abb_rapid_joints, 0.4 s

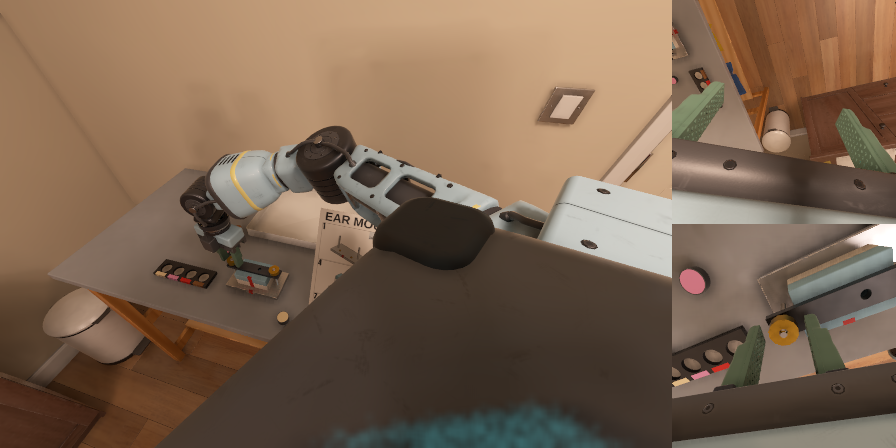R joints 98 18 -115 55 -77 67 108, 593 -188 884, 0 1 -100, -96 -29 0, 40. L joints 121 31 -75 86 -74 115 -119, 459 175 1281, 0 0 -100, 0 100 0, 110. Torso joints 500. Base. Head -47 44. Camera 93 -61 1429, 49 -53 -69, -74 -68 0
T_ROB_R: MoveAbsJ [98.1,17.8,-115.2,54.5,-76.6,66.5,107.7], vmax, fine, tool0;
T_ROB_R: g_MoveTo 40.2;
T_ROB_L: MoveAbsJ [121.2,31.4,-75.0,86.1,-73.6,115.2,-119.3], vmax, fine, tool0;
T_ROB_L: g_MoveTo 110.0;
Set_torso [500.2];
Set_base [0.0,0.0,0.0];
Set_head [-47.4,43.8];

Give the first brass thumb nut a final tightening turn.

T_ROB_R: MoveAbsJ [100.9,21.1,-114.8,60.9,-77.6,67.9,99.7], vmax, fine, tool0;
T_ROB_L: MoveAbsJ [121.2,31.3,-75.0,86.2,-73.6,115.2,-119.3], vmax, fine, tool0;
Set_head [-47.2,43.8];
